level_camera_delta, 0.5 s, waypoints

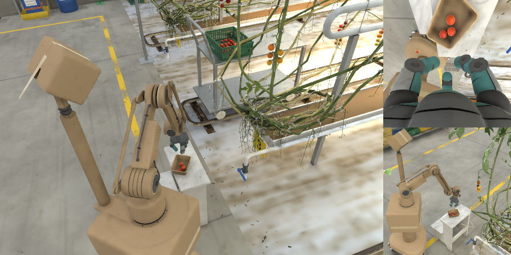R -134 1187 1211, 0 98 -19, 98 -3 -18, 32, tips 0 -26 119, 23 13 119, -23 13 119. Camera 1874, -4 65 76, 100 6 0

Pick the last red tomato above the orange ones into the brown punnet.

R500494500500501499499t500500500i499499500m501500500
